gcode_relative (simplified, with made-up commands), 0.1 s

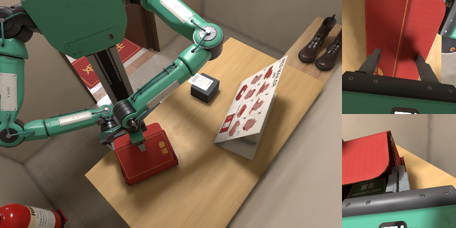R 534 -103 108, 98 -5 -17, -6 -100 -3, 2. L 546 6 181, 3 0 -100, -100 3 -3, 75. Base. Camera 952 31 994, -49 15 -86, 42 90 -8

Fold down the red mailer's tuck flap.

T1 G91 G1 X0.0 Y0.0 Z0.0 A0.0 B0.0 C0.0 S0.2
T2 G91 G1 X1.8 Y-0.4 Z-1.7 A0.0 B-0.4 C0.0 S74.2
